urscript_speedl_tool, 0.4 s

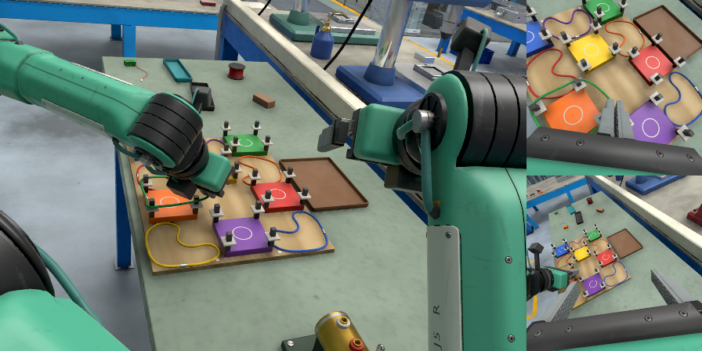R 164 231 464, -4 56 83, 100 6 0, 110. L -25 429 643, 27 77 58, 91 0 -42, 3. Camera 488, 8 52 85, 99 -15 0

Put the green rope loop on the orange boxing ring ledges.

speedl(in_tool([0.000, 0.000, 0.000, 0.00, 0.00, 0.00]), a=5) # right
rq_move(0) # right
speedl(in_tool([0.001, -0.014, 0.018, 0.00, 0.00, 0.00]), a=5) # left
rq_move(249) # left
